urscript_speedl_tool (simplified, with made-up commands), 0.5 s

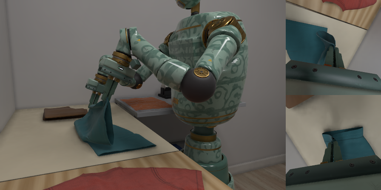R -238 231 1027, -35 93 -14, 86 38 35, 4. L -121 135 734, -38 91 -16, -83 -41 -39, 3. Base. Camera 1125, 0 17 99, 100 0 0

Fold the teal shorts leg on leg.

right: speedl(in_tool([-0.001, 0.001, -0.002, -0.01, 0.00, 0.00]), a=5)
right: rq_move(255)
left: speedl(in_tool([0.000, 0.031, 0.013, 0.00, 0.00, 0.02]), a=5)
left: rq_move(255)
set_base([0.000, 0.000, 0.000])
